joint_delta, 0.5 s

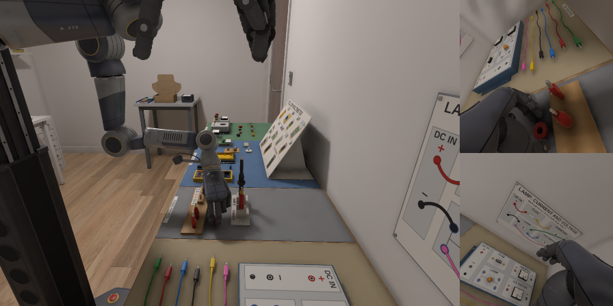R joints -39 102 59 101 -75 -101 -59, 488 -258 490, 0 0 -100, 100 0 0, 96, tips 15 -12 123, 21 106 124, 4 106 125, -13 107 122, -28 104 102. L joints -4 5 4 82 36 -74 -74, 421 95 16, 1 -2 -100, -38 92 -2, 35, tips 15 -22 125, 24 -72 125, 6 -72 126, -10 -42 64, -21 -39 59. Torso joints 697. Base. Camera 548 -510 482, -11 92 -38, 99 12 0

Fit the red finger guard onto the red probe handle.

R500500500499500500501500 L501502500495497501498491t499495500i500505500m500505500r500501501l500500500 B500500500
